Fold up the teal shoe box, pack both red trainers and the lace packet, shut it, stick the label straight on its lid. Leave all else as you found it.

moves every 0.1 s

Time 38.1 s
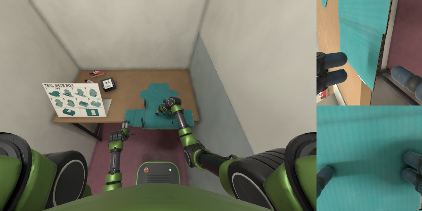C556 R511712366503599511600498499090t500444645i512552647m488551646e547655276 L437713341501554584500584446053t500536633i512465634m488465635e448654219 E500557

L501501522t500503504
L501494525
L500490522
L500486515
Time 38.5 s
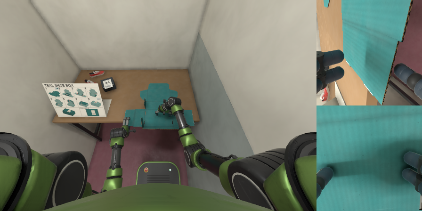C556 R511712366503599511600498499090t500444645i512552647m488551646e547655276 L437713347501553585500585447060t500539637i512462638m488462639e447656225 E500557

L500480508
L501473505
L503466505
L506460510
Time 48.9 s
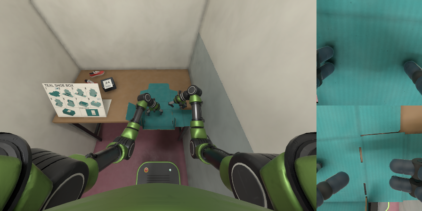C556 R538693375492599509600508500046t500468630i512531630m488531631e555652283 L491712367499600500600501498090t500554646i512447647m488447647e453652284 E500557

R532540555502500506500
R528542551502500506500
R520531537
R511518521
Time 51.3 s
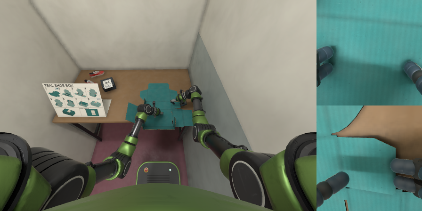C556 R542710391485598512599515501049t500468630i512532631m488536632e559643301 L491712366497594534600503501091t500554646i512447647m488445646e449657265 E500557

R483468498i500498500m500493499
R477468498506500501500i500501500m500491498
R469471499m500490498 Lm500506502
R463476499i500501500m500489497 Lm500507501
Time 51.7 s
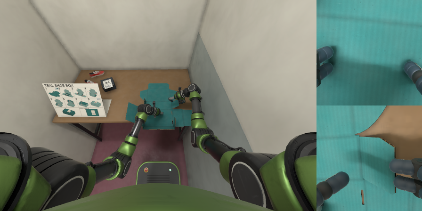C556 R537701392485597519599515503048t500468630i512531630m488536631e557647295 L491711367496594534600504501091t500554646i512447647m488445646e449657266 E500557

R457484499m500489498
R455493499m500490499
R454503499 Lm500508501
R456510499m500499502 Lt500501500
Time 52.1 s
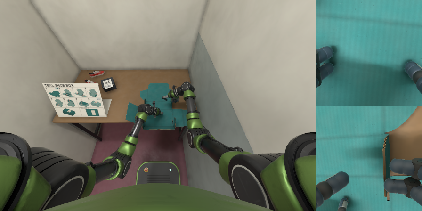C556 R523696392485597519599515503042t500468630i512531630m488523627e553647295 L492712367496594534600504501092t500556645i512447647m488446646e449657266 E500557

R459518499m500502503
R464525499m500505504
R471530499m500507505 Lm500507502
R477531499500500500500m500506503 Lt500499500
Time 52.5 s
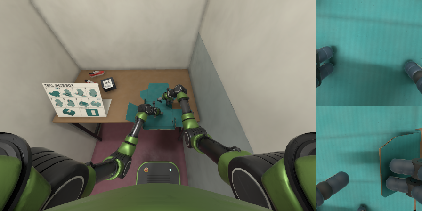C556 R512704391485597519599515502044t500468630i512531630m488527631e549646296 L492711366496594534600504501092t500555645i512447647m488446646e449657265 E500557

R485530500m500506502 Lm500508502
R490526499
R495518500m500504500
R499508500 Lt500499501
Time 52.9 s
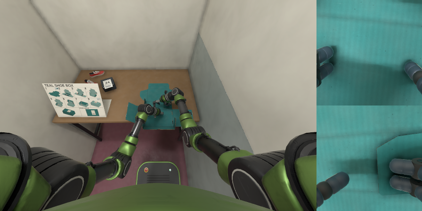C556 R509711391485597519599515502046t500468630i512531630m488532632e547645297 L492712366496594534600504501092t500555645i512447647m488446647e449657265 E500557

R505495501499501498500m500502499 Lm500509502
R512484503498501496500
R519479503496501494500
R525478503494501493500m500500499 Lm500510501
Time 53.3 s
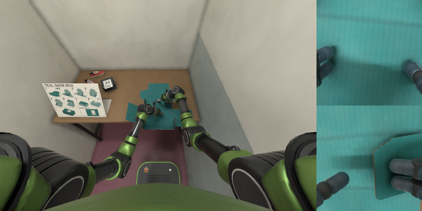C556 R512707392489598517599511501047t500468630i512531630m488533631e547645298 L492711366496594534600504501091t500555645i512447647m488446647e449657265 E500557

R529483502493501493500
R532488503493501494500m500499500 Lt500498501
R533493503494501494500m500499500 Lm500511501
R534496503494501495500m500498500
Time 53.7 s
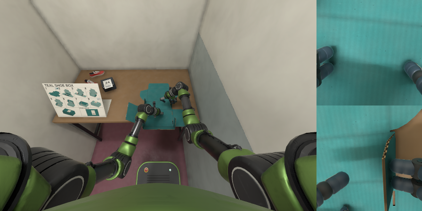C556 R522703393495599510600505500046t500468630i512531630m488532630e549643301 L492711366496594534600504501091t500555646i512447647m488446647e449657265 E500557

R533498504495500495500 Lt500499500i500501500m500507501
R531500504496500496500m500499500 Lt500495500i500503500m500505500
R522501503497500497500 Lt500492500i500506500m500507500
hold
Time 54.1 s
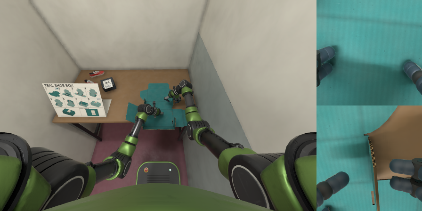C556 R531703393499600506600501499046t500468630i512531630m488531630e552641304 L492712366497594534600503501089t500554645i512450647m488444646e449657265 E500557

Lt500494500i500503500m500507501
Lt500496500i500499500m500506501
Lt500497501i500498500
Lt500498501i500497500m500505501
Lt500499501
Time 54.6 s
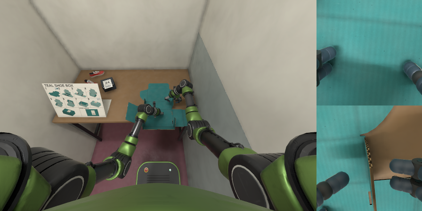C556 R532703393500600505600500499046t500468630i512531630m488531630e552641304 L492712366497594534600503501089t500554645i512450647m488444645e449657265 E500557

Lm500504501
Li500499500
R499500499 Li500499500
hold
Li500499500m500503501
Lt500499500
hold
R500500500
Lt500499501
Rt500505500i500495500m500495500
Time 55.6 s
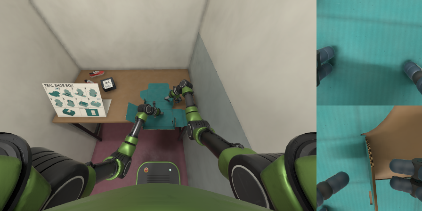C556 R531703393500600505600500499046t500468630i512531630m488531630e552641304 L492712366497594534600503501090t500554645i512448647m488445645e449657265 E500557

hold
Rt500505500i500495500m500495500
Rt500505500i500495500m500495500
Rt500505500i500495500m500495500
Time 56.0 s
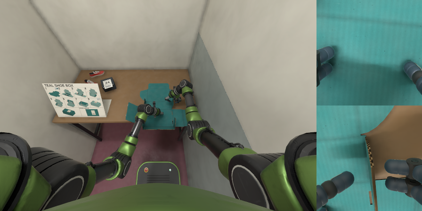C556 R531703393500600505600500499033t500475630i512525630m488525630e552641304 L492712366497594534600503501090t500554645i512448647m488445645e449657265 E500557

Rt500505500i500495500m500495500
Rt500505500i500495500m500495500
Rt500505500i500495500m500495500
Rt500505500i500495500m500495500
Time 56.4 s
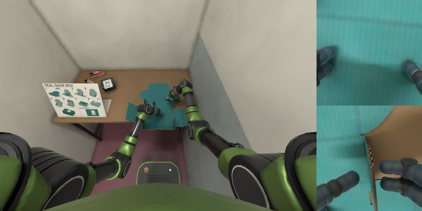C556 R531703393500600505600500499021t500481629i512519630m488519630e552641304 L492712366497594534600503501090t500554645i512448647m488445645e449657265 E500557

Rt500505500i500495500m500495500
Rt500505500i500495500m500495500
Rt500505500i500495500m500495500
Rt500505500i500495500m500495500
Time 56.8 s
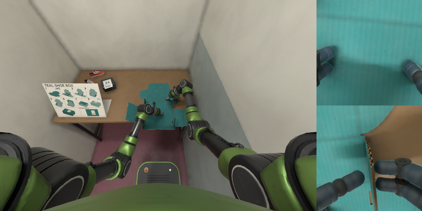C556 R531703393500600505600500499010t500487629i512513630m488513630e552641304 L492712366497594534600503501090t500554645i512448647m488445645e449657265 E500557

Rt500505500i500495500m500495500
Rt500505500i500495500m500495500
Rt500505500i500495500m500495500
Rt500505500i500495500m500495500
Rt500503498i500498499m500498499
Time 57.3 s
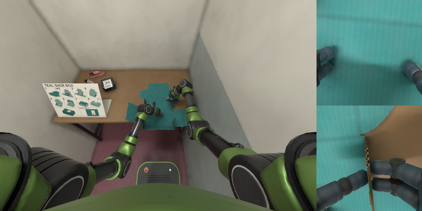C556 R531703393500600506600500499000t500492631i512508631m488508631e552641304 L492712366497594534600503501090t500554645i512448647m488445645e449657265 E500557

Rt500509492i500493495m500493495
Rt500515487i500489492m500489492
Rt500516487i500488492m500488492
Ri500487492m500487492
R499499501t500515489
